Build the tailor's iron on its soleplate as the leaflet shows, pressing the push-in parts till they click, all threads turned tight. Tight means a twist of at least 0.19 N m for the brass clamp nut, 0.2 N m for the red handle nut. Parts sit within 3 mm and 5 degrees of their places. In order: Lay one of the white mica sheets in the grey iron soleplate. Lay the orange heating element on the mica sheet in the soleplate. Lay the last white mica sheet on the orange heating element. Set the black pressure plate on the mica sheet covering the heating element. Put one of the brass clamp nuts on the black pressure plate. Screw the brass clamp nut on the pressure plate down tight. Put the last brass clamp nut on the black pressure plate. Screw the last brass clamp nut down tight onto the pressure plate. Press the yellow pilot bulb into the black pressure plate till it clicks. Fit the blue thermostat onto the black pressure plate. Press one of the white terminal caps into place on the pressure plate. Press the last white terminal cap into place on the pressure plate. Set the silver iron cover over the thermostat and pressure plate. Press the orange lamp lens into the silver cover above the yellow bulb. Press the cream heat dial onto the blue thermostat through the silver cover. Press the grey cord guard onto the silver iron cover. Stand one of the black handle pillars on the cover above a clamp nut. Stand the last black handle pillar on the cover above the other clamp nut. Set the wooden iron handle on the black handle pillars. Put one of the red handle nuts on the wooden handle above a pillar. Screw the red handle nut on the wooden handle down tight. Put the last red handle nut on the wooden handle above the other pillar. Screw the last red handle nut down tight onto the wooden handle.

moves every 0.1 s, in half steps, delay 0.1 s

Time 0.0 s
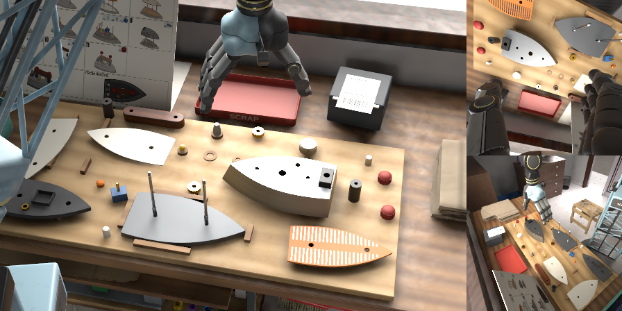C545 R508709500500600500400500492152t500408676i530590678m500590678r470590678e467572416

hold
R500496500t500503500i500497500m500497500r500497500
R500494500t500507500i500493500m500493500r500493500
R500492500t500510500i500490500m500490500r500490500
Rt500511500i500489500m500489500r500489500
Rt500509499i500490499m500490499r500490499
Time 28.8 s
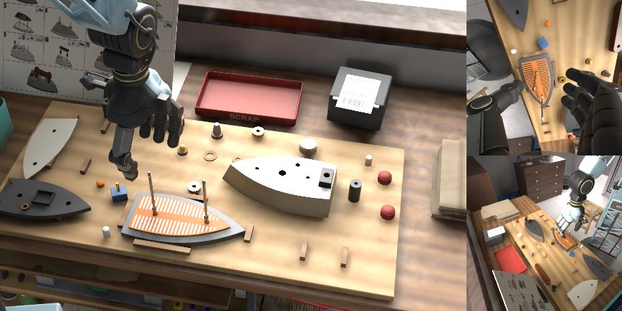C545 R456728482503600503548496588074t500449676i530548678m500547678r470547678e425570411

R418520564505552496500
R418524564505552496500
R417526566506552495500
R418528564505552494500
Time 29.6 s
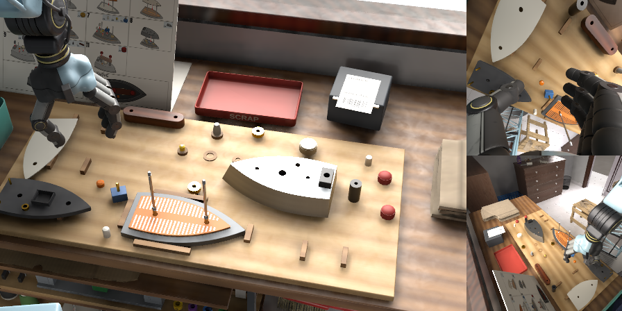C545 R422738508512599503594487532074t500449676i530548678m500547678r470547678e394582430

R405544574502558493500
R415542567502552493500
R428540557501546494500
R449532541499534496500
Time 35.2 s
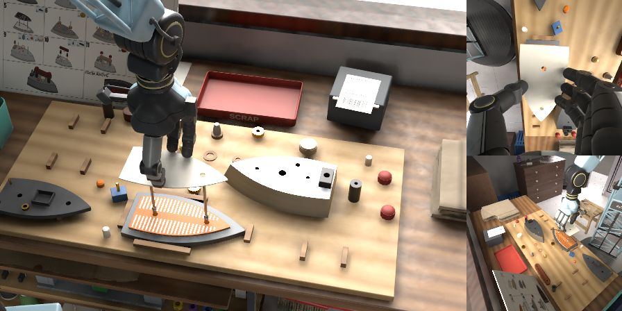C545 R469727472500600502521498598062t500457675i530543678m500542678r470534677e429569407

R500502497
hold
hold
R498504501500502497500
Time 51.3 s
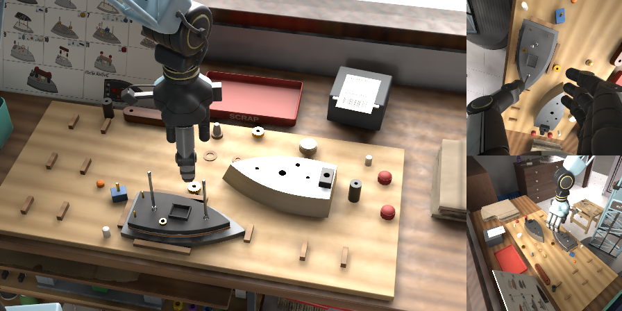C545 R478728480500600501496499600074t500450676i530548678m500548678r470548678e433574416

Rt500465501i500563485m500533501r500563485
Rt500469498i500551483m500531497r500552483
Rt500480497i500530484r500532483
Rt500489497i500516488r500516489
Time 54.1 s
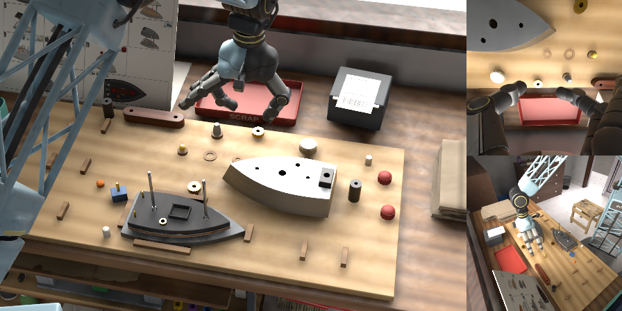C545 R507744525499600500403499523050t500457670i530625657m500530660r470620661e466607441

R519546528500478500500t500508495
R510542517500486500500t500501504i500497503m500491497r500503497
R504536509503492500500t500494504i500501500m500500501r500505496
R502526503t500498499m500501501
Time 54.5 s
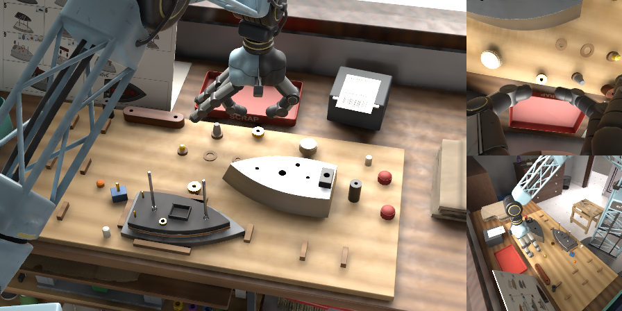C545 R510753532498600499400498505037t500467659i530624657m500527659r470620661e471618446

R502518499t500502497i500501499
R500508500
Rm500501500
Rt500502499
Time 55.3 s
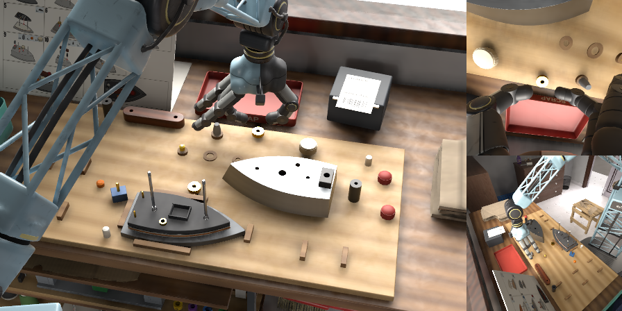C545 R511758532498600501400498504036t500469658i530623659m500528660r470622659e472621447

R500538497
R499540498
R500532500
R500520500
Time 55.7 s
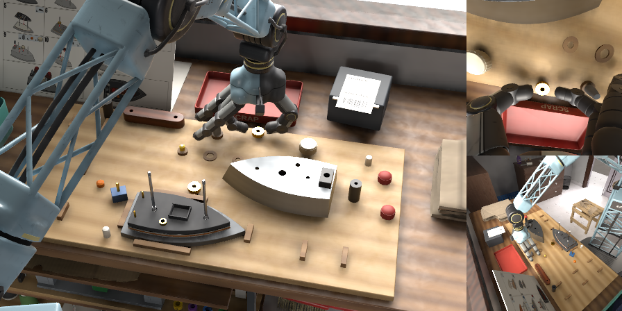C545 R511765532499600500400499504036t500469658i530622659m500528660r470622659e473624449

hold
hold
R500500500
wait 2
Rt500503500i500502498m500496500r500502498
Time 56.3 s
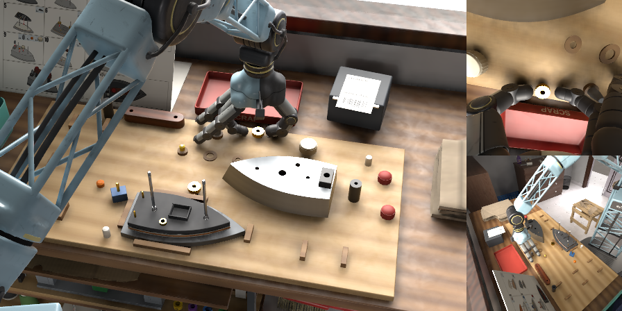C545 R511767532499600500400499504036t500469658i530622659m500528660r470622659e473626450

Rt500505500m500495500
Rm500495500
Rt500504500i500503497m500495500r500503497
Rt500503500m500495500
Rt500503500m500495500
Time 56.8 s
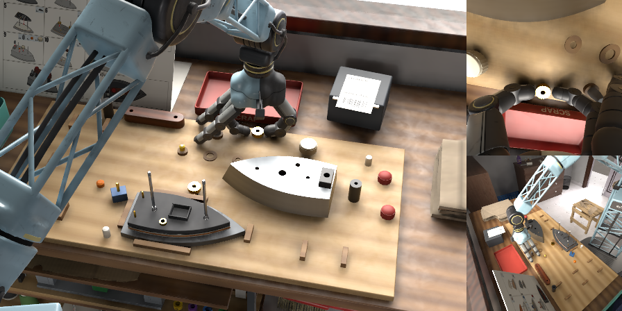C545 R511767532499600500400499504027t500473658i530621660m500523660r470621660e473626450

Rt500500499m500498500
Rt500500498i500503497m500498498r500503497
Rt500502498i500500499m500495497r500500499
Rt500504498i500496504m500493496r500495504
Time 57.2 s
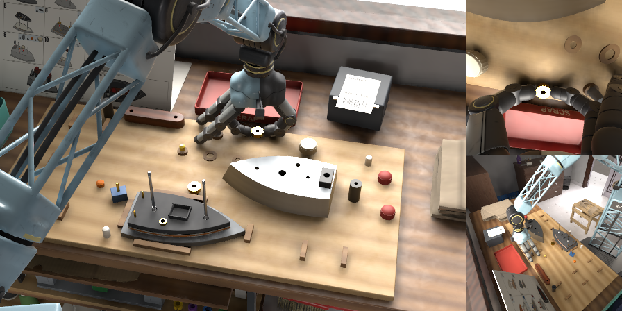C545 R511767532499600500400499504023t500474658i530621661m500520660r470621660e473626450

Ri500493505r500493505
Rt500505498i500493505m500493497r500493505
Ri500492506m500493498r500494504
Ri500492505r500495503
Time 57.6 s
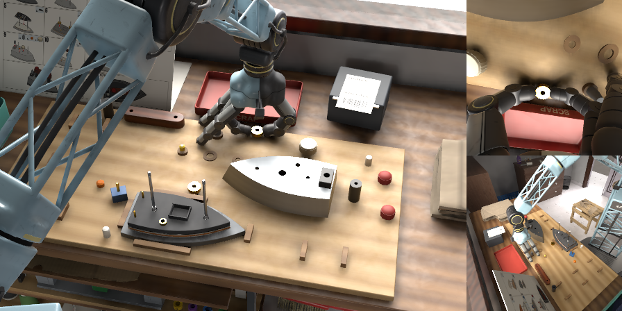C545 R511766532498600501400498504021t500474657i530615665m500519659r470614666e474626449

Rt500505499i500492505
R503502498i500495504r500497502
R503496498i500492505
R504488499
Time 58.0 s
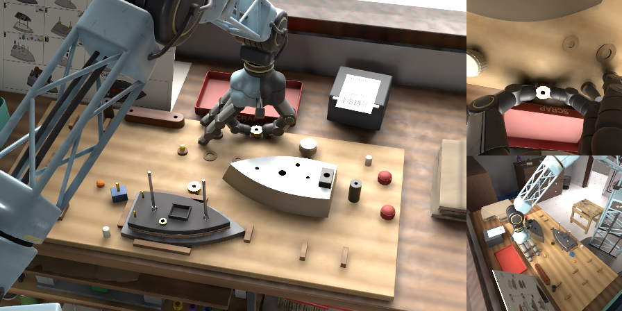C545 R510766532497600501400497504021t500475658i530610668m500519660r470610669e474626449

R503476500t500505498i500495503m500492496
R500466500i500496502
R498446497i500496502
R496430491499506498500
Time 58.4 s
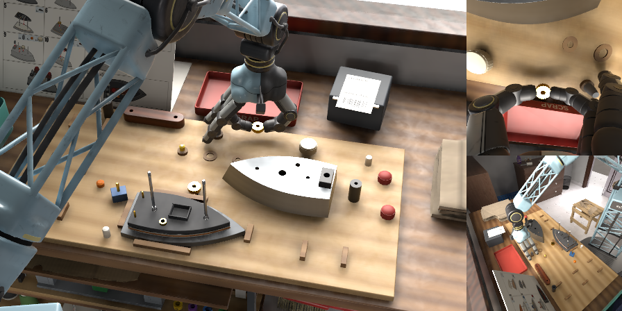C545 R511762532499600500400499504021t500475658i530604672m500519660r470604673e473623448

R487420470500518500500i500496502
R476420445500530500500
R467426417500544500500
R459432403498554501500i500497501
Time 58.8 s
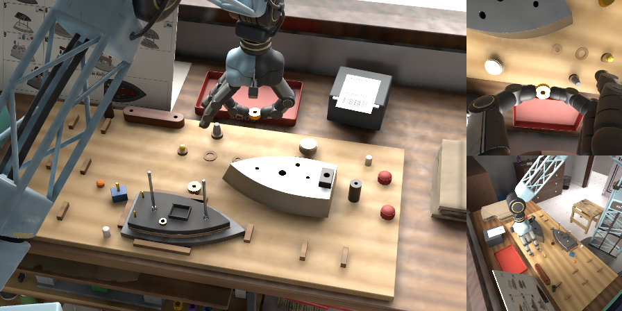C545 R509748526499600501401499515021t500475658i530599675m500519660r470604673e469610442

R456442393498560501500
R454448389498562501500
R452456386498562501500i500498501
R452460386498562501500
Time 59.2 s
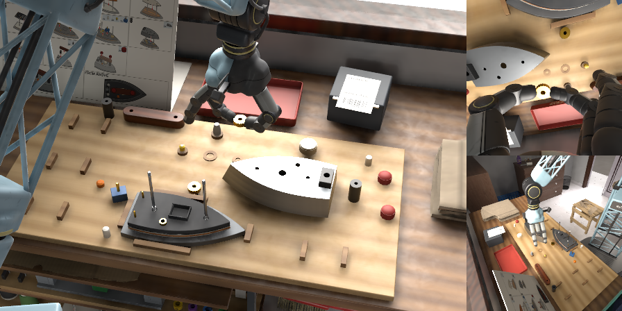C545 R500735506500600502414499552021t500475658i530596676m500519660r470604673e458591429

R453464385498562501500
R454468387498562501500
R458474399498556501500
R463482415498548501500
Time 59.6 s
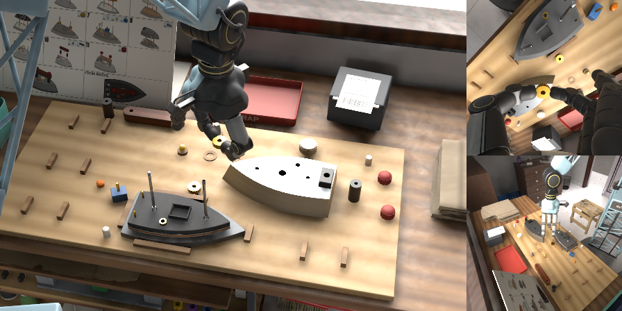C545 R491728483500600503444498583021t500475658i530595676m500519660r470604673e445576415

R474490439498534501500
R483496458497522502500
R493498480498510501500
R498500494498504501500
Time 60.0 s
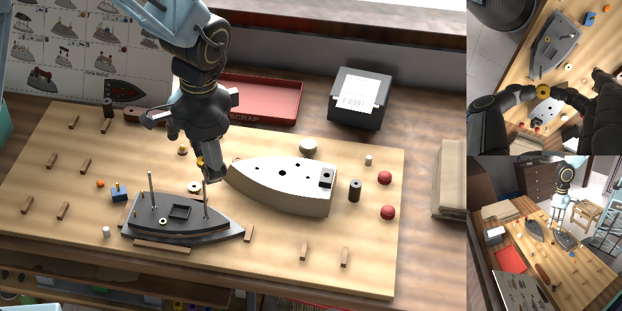C545 R485726469500600503468498595021t500475658i530595676m500519660r470604673e439570406

hold
hold
R500514500
R499528498501500502500
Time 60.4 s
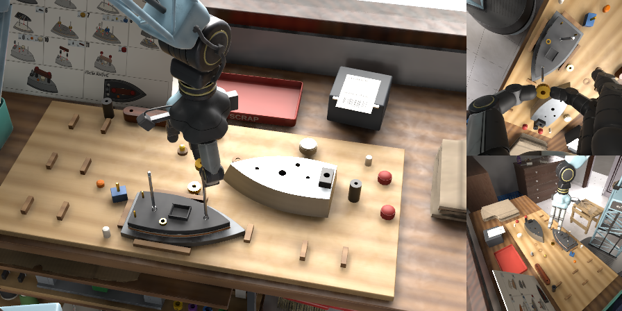C545 R485726468500600502470498595021t500475658i530595676m500519660r470604673e438570406

R498538497
R500536497
R499526498501498502500e506512518
R498516501e502508513
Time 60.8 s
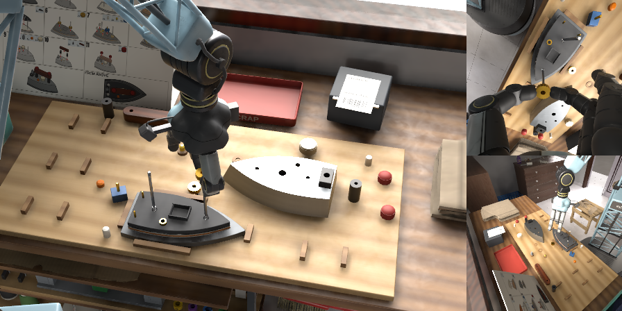C545 R485732468499600502470497595021t500475658i530595676m500519660r470604673e441572409

Re501504504
hold
hold
R500514500
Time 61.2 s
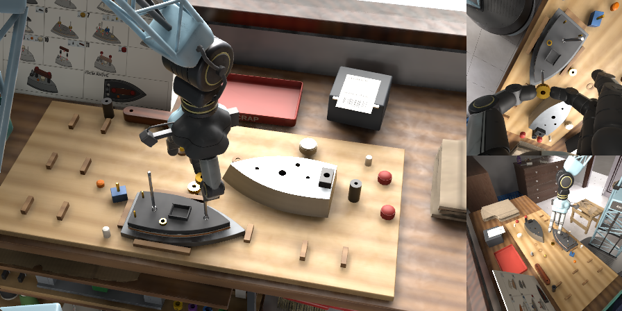C545 R485734468499600503469497595021t500475658i530595676m500519660r470604673e442574411

R500530500
R500554500
R500570500
R500578500
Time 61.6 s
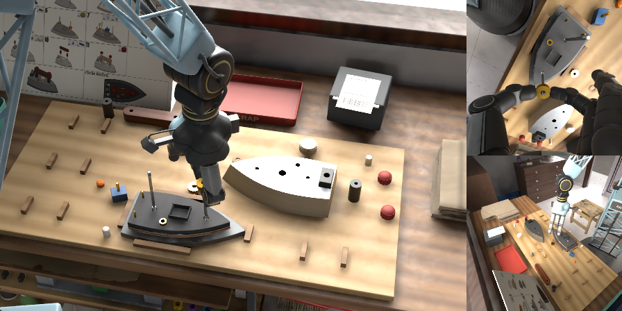C545 R485740468498600503469497595021t500475658i530595676m500519660r470604673e444576414

R502576499
R502560499
R499542498
R498522501
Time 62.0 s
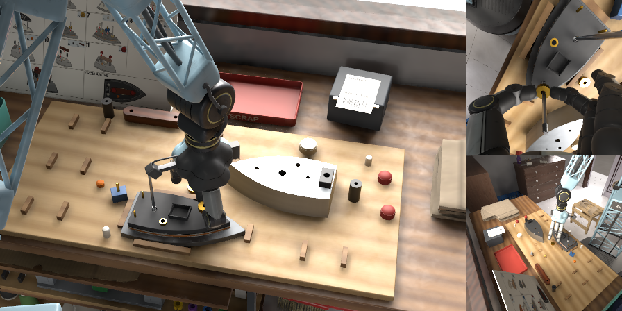C545 R485755468498600503469497595021t500475658i530595676m500519660r470604673e451584423

R500512500
R500506500
hold
hold
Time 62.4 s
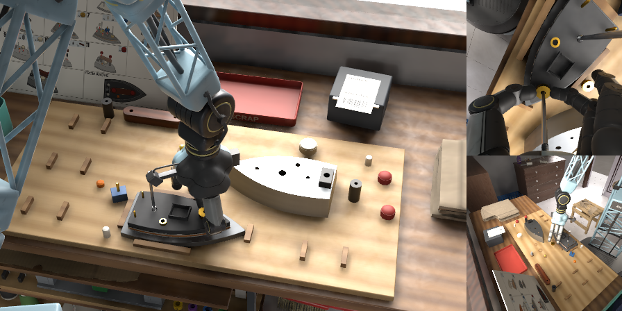C545 R485758468499600503469497595021t500475658i530595676m500519660r470604673e453586425

hold
Rt500502499m500496498r500502499
Rt500499500m500499500r500501500
Rm500501500
Rt500499500
Rt500499500m500501500r500499501
